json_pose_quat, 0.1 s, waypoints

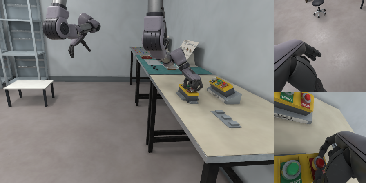R 294 -406 862, 0 1 -100, -19 -98 -1, 15, tips 14 25 108, 23 66 110, 5 45 62, -12 43 56, -28 40 51. L 251 345 1023, 39 -8 -92, 49 -82 28, 96, tips 15 12 123, 26 -105 124, 5 -106 125, -16 -106 122, -40 -102 103. Base. Camera -776 -497 1211, 87 36 -34, 39 -92 4
{"right": {"position": [0.294, -0.406, 0.862], "rotation": [0.006, -0.995, 0.097, 0.000], "gripper": 0.015, "thumb": [0.014, 0.025, 0.108], "index": [0.023, 0.066, 0.110], "middle": [0.005, 0.045, 0.062], "ring": [-0.012, 0.043, 0.056], "little": [-0.028, 0.040, 0.051]}, "left": {"position": [0.251, 0.345, 1.023], "rotation": [0.096, 0.938, 0.280, 0.182], "gripper": 0.096, "thumb": [0.015, 0.012, 0.123], "index": [0.026, -0.105, 0.124], "middle": [0.005, -0.106, 0.125], "ring": [-0.016, -0.106, 0.122], "little": [-0.040, -0.102, 0.103]}, "base": [0.000, 0.000, 0.000]}

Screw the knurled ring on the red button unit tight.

{"right": {"position": [0.296, -0.411, 0.862], "rotation": [0.004, -0.960, -0.280, -0.001], "gripper": 0.019, "thumb": [0.014, 0.022, 0.108], "index": [0.023, 0.069, 0.110], "middle": [0.005, 0.044, 0.063], "little": [-0.027, 0.039, 0.052]}, "base": [0.000, 0.001, 0.000]}
